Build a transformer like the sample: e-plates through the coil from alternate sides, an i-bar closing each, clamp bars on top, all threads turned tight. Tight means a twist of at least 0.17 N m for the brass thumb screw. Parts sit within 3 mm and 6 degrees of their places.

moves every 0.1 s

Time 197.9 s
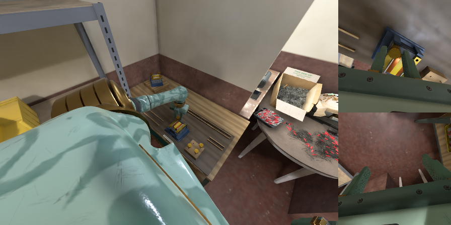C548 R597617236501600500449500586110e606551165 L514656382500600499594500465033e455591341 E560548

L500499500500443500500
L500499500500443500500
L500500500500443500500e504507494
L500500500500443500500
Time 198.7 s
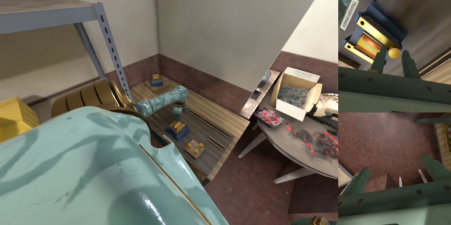C548 R597617236501600500449500586110e606551165 L514656382501600499528500596033e457595336 E560548

L499500500500444501500
L500500500500444501500
L500499500500443500500
L500499500500443500500
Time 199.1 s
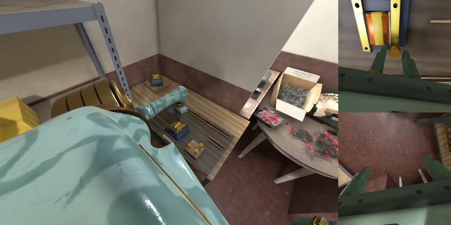C548 R597617236501600500449500586110e606551165 L514656382501600500445501583033e460599333 E560548

L500500499500443500500e511510489
L500500500500443501500
L500500500500443501500
L500499500500443500500
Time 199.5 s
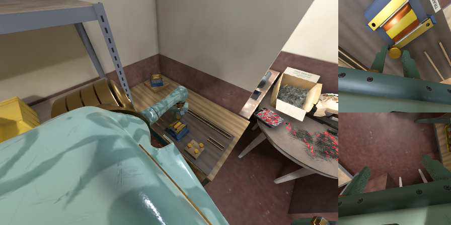C548 R597617236501600500449500586110e606551165 L514656383501600500400501499033e465602328 E560548

L499499499500443500500
L500500499500443501500
L500500499500447501500
L500500500500468500500
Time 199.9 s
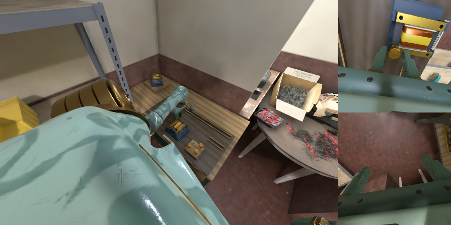C548 R597617236501600500449500586110e606551165 L514656382501600499435500424033e472606323 E560548

L500500500500493500467
L500499500500522500500
L500499500501545500500
L500499500501554500500
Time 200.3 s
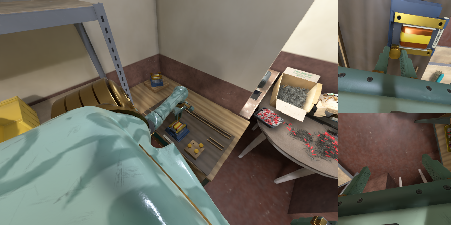C548 R597617236501600500449500586110e606551165 L514656382501600500418500443023e470605325 E560548

L500499500500556499500
L500499501500556499500
L500499501500556499500
L500499501500556499500
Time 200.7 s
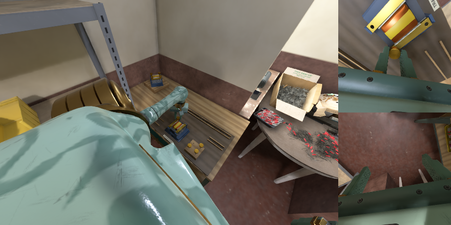C548 R597617236501600500449500586110e606551165 L514656382501600499403501526023e464601330 E560548

L500499501500555499500
L500499501500555499500
L501499500500556499500
L501499500500556499500e495494506
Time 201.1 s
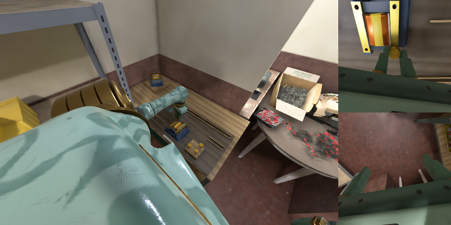C548 R597617236501600500449500586110e606551165 L514656382500600499456501590023e459597334 E560548

L501499500500555499500
L501499500500556499500
L501499500500556499500
L501499500500555499500e497496505
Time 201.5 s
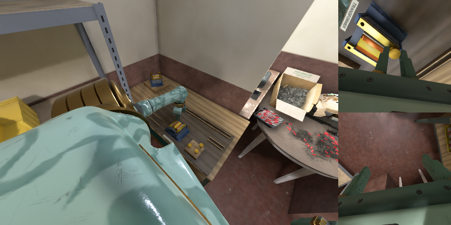C548 R598617236501600500449500586110e606551165 L514656382500600499538500592023e457594337 E560548

L501499500500555499500
L501499500500556499500
L500499499500553499500
L500499499500539499500
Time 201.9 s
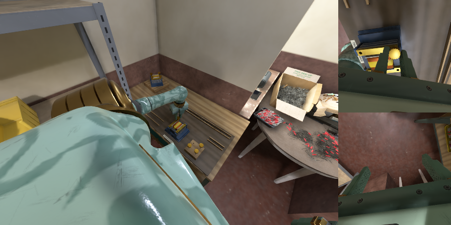C548 R597616236501600500449500586110e606551165 L514656382500600499594500534023e456592340 E560548

L500499499500524500500e500500500
L500499499500517500500
L500499499500516499500
L500499499500516499500
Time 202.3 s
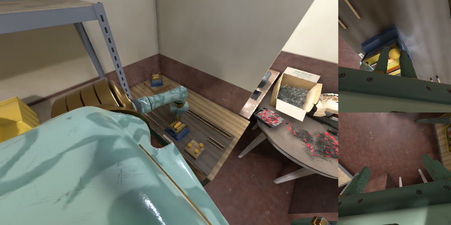C548 R597616236501600500449500586110e606551165 L514656382500600499600500503023e456591340 E560548

L500499499500515500500
L500499499500512500500
L500499499500508500500
L500499499500506500500
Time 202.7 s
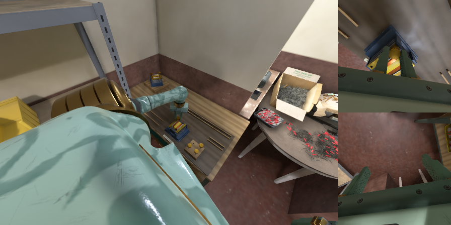C548 R597616236501600500449500586110e606551165 L514656382500600499599500485023e456591340 E560548

L500499499500505500500
L500499499500505500500
L500499499500506500500
L500499499500506500500
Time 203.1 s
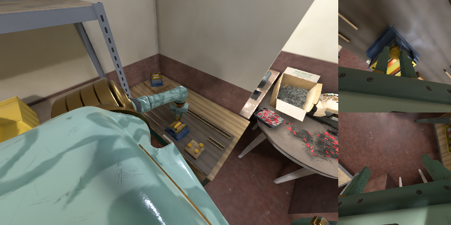C548 R597616236501600500449500586110e606551165 L514656382500600499597500478023e456591341 E560548

L500499499500505500500
L500499499500505500500
L500499499500506500500
L500499499500506500500
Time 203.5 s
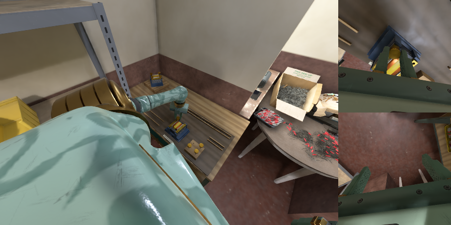C548 R597616236501600500449500586110e606551165 L514656382500600499595500470023e455590341 E560548

L500499499500498500500
hold
hold
hold
hold
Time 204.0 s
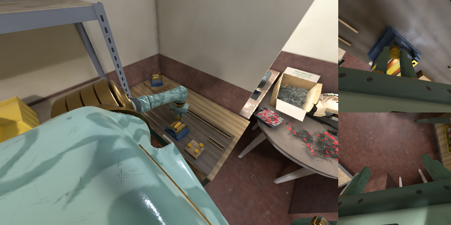C548 R597616236501600500449500586110e606551165 L514656382500600499596500471023e455590341 E560548

L500499499500507500500
L500499499500515500500
L500499499500512500500
hold
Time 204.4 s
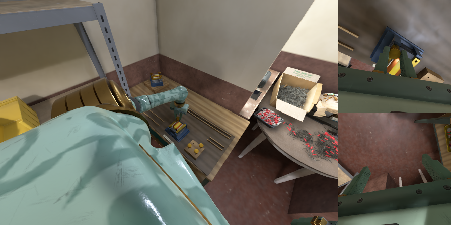C548 R597616236501600500449500586110e606551165 L514656382500600499591500459023e455590341 E560548

hold
L500499500500507500500
L500499500500511500500
L500499500500508500500
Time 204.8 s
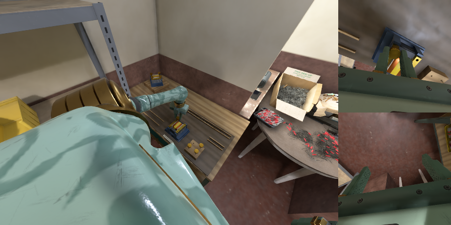C548 R597616236501600500449500586110e606551165 L514656382500600499587500451023e455590342 E560548

hold
hold
L500499500500501500514
hold
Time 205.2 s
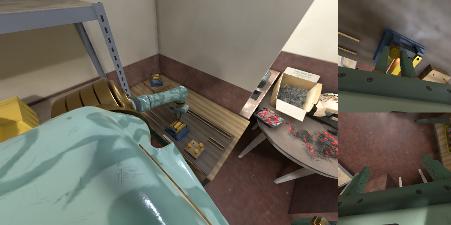C548 R597616236501600500449500586110e606551165 L514656382500600499586500449024e455590342 E560548

hold
hold
L499499499
L499494499
L500488500
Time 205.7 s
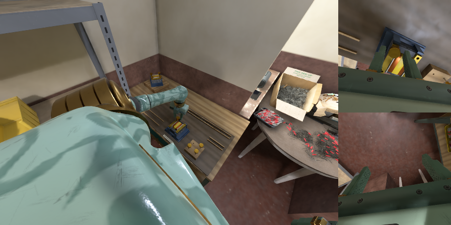C548 R597616236501600500449500586110e606551165 L514655382500600499586500448037e455589342 E560548

L500486500
L500487500
L500492497500497500500
L501497494500492500500
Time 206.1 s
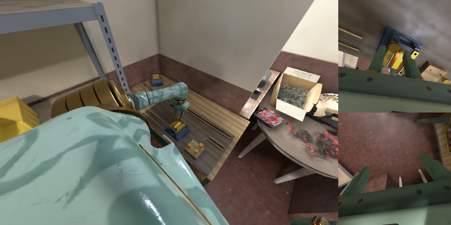C548 R597616236501600500449500586110e606551165 L514650382500600500586500450037e453587343 E560548

L503499489500486500500
L505499483500479500500e497506494
L507499476500471500500
L508500471500464499500
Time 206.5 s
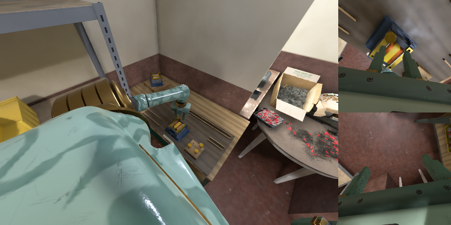C548 R597616236501600500449500586110e606551165 L516649375500600500598500479037e452589341 E560548

L509500466499457499500
L511499462499453500500
L511499462500452501500e503512488
L511500461500451500500e504515485
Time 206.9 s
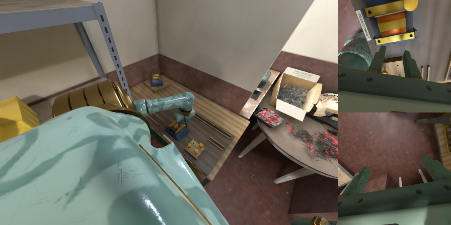C548 R597616236501600500449500586110e606551165 L521649359501600500589499546037e451593337 E560548

L511500461499451500500e505514486
L511499462499452500500e507513487
L510499465499455500500e508513486
L509500469499460500500e508512486
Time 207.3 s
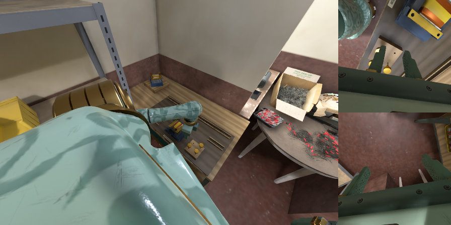C548 R597616236501600500449500586110e606551165 L526649342501600500535499593037e454599331 E560548

L507505474499468501500e508512486
L505509480500475501500
L503511487500483500500
L502511492500490500500
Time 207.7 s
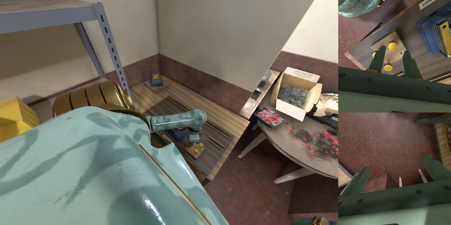C548 R597616236501600500449500586110e606551165 L528652334500600501499499600037e456604325 E560548

hold
L500501499500499500500
hold
hold
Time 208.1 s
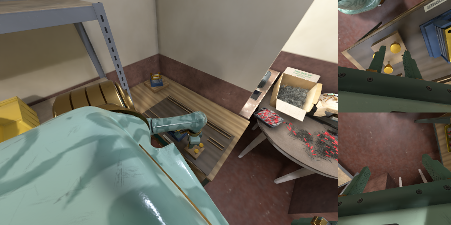C548 R597616236501600500449500586110e606551165 L528654332500600500492500600037e457604324 E560548

L500503500
L501508501
L501512501
L500514501
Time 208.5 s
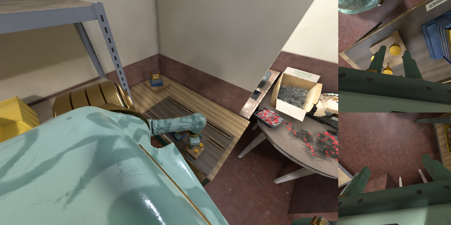C548 R597616236501600500449500586110e606551165 L529659333500600500493500600037e457605323 E560548

L499512501
L500509500
hold
L500501500500500500463
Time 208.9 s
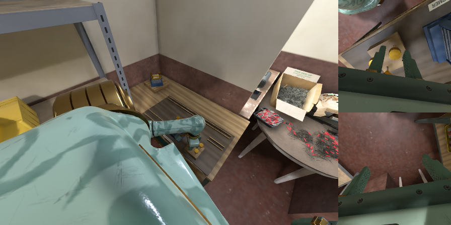C548 R597616236501600500449500586110e606551165 L529662333500600500492500600037e457605322 E560548

hold
hold
hold
L500498500
L500494500
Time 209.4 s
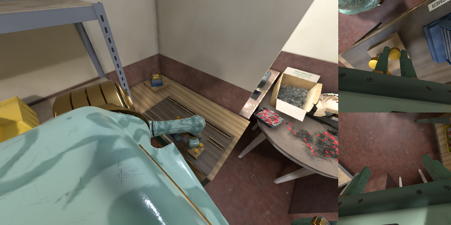C548 R597616236501600500449500586110e606551165 L529662333499600500493500600023e457605322 E560548

L500490500
L500485500
L500482500
L500481500e500498503
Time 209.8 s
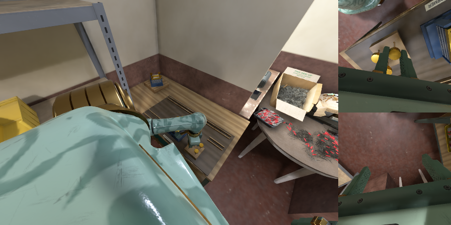C548 R597616236501600500449500586110e606551165 L529656333500600500493500600023e457604324 E560548

L500481501
L499482502500497500500
L499481504500492500500
L499474508499485500500
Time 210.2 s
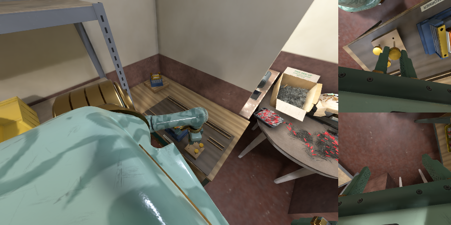C548 R597616236501600500449500586110e606551165 L528648334500600501487499599023e457603326 E560548

L499469513499479500500
L499473518500471500500
L498480522500464500500
L497490526499458500500e500490512
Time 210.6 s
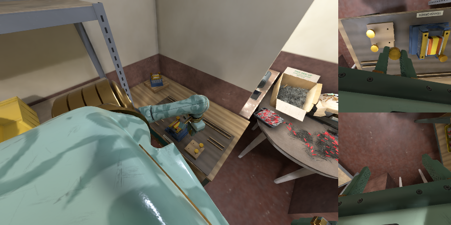C548 R597616236501600500449500586110e606551165 L528636341500600500447500585023e457597335 E560548

L497497529499454500500e501494507
L497500529500453500500e501495506
L498499529501452500500e501494507
L498499529501452500500e502494507
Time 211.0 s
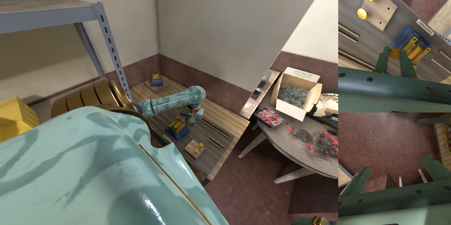C548 R597616236501600500449500586110e606551165 L527635354500600500404500528023e458594338 E560548

L497499529500453500500e503495506
L497499527500456500500e503496505
L497501523501461500500e503497504
L498506519501468500500e504500500
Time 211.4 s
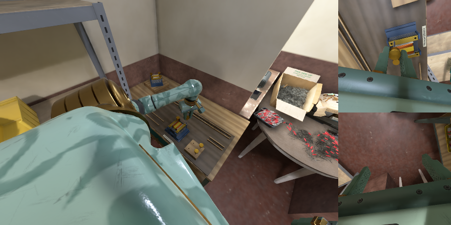C548 R597616236501600500449500586110e606551165 L526636366500600499408500462023e459592340 E560548

L499512515500475500500
L499515509500484500500
L499514505501491500500
L499508502501496500500
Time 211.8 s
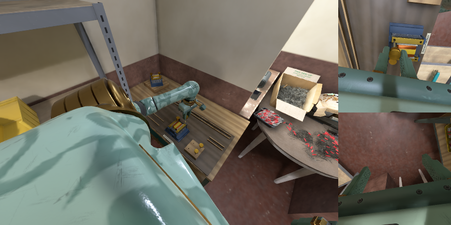C548 R597617236501600500449500586110e606551165 L525642371500600499422499438023e461594339 E560548

hold
hold
hold
L500500499
L501501498
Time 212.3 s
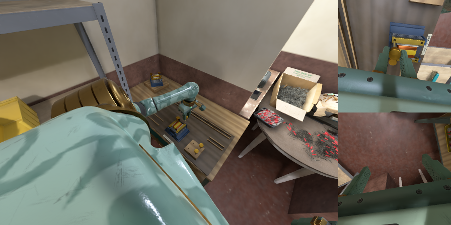C548 R597616236501600500449500586110e606551165 L525642371500600500423500437023e461594338 E560548

L501503498
L500504499
L500505499
L500505500
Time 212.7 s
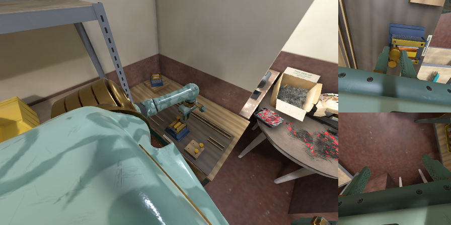C548 R597616236501600500449500586110e606551165 L526644371500600500422500437023e461595338 E560548

L499505500
L499505499
L500505499
L500505500
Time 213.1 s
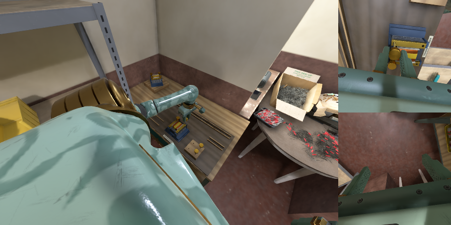C548 R597616236501600500449500586110e606551165 L526647371500600500422500437023e462596337 E560548

L500505500
L500505500
L500505499
L500505499
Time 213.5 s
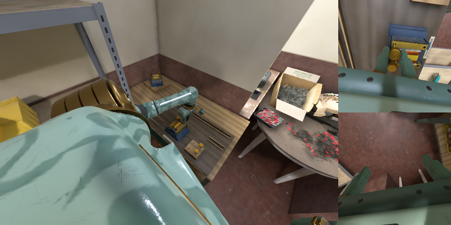C548 R597616236501600500449500586110e606551165 L526649371500600500423500437023e462596336 E560548

L500505500
L500505500
L500506499
L500505499
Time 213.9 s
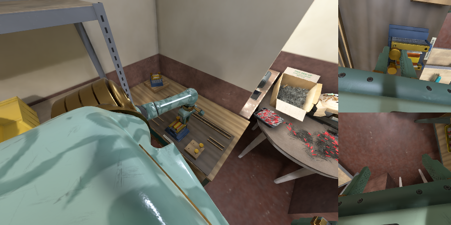C548 R597616236501600500449500586110e606551165 L526652371500600500422500437023e462597335 E560548

L500505499
L500505499
L500505499
L500505499
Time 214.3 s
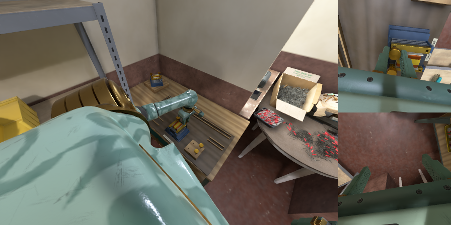C548 R597616236501600500449500586110e606551165 L525654371500600500422500437023e463597335 E560548

L500505499
L500505500
L500505500
L501503499
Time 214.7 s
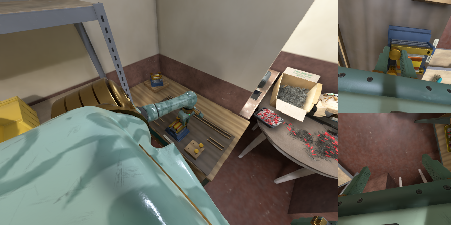C548 R597616236501600500449500586110e606551165 L525656371500600500422500437023e463598334 E560548

L500499499
hold
hold
hold
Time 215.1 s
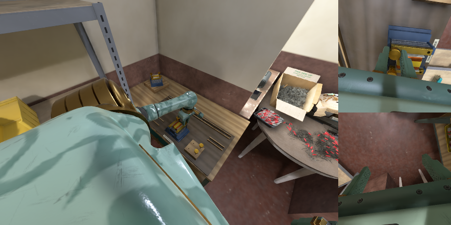C548 R597616236501600500449500586110e606551165 L525656371500600500422500437023e463598334 E560548

hold
hold
L501499499500525499500
L501499499500550499500
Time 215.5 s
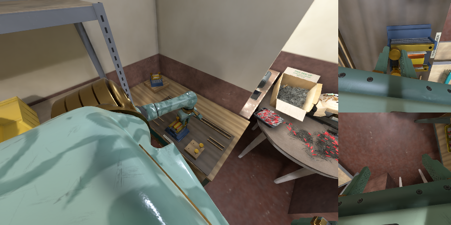C548 R597616236501600500449500586110e606551165 L525656371500600500409500459023e463597335 E560548

L501499499500557499500
L501499499499558499500
L501499499499559500500
L501499499500558499500e499496504
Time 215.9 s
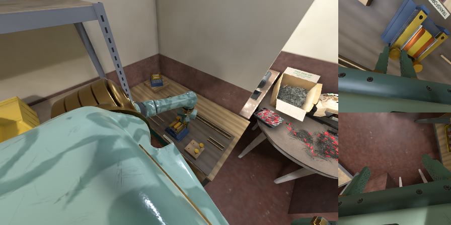C548 R597616236501600500449500586110e606551165 L525656371500600500406500535023e461594338 E560548

L501499499500558499500
L501499499500559500500
L501499499499559500500
L502499499499558500500
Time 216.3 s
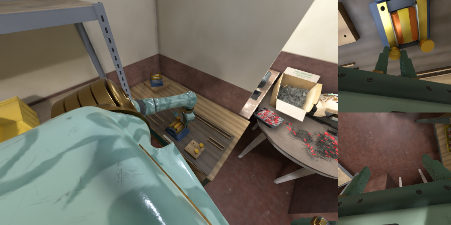C548 R598617236501600500449500586110e606551165 L525657371500600500479500598023e460592341 E560548

L502499499500559500500e500498503
L502499499500559499500
L502499499499559499500
L502499499499558499500
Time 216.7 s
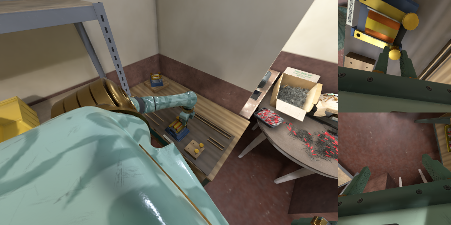C548 R597616236501600500449500586110e606551165 L525656371500600500555500583023e460590342 E560548

L502499499500558499500
L502499499500558500500e500498501
L502499499500558500500
L502499498500558500500
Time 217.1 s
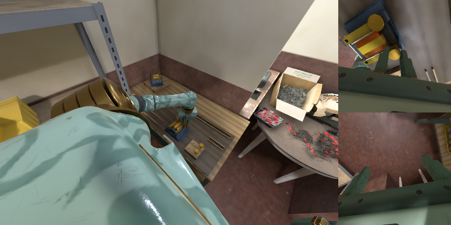C548 R598616236501600500449500586110e606551165 L525656371500600500600500509023e460588344 E560548

L501499498500558500500
L501499498499558500500
L501499499499558500500e501499501
L501499499500559500500
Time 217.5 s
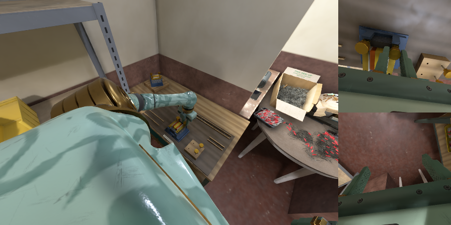C548 R597616236501600500449500586110e606551165 L525656371500600500561500421023e459586345 E560548

L501499499500558499500
L501499499500554500500
L501499499500533500500
L501499499500511500500
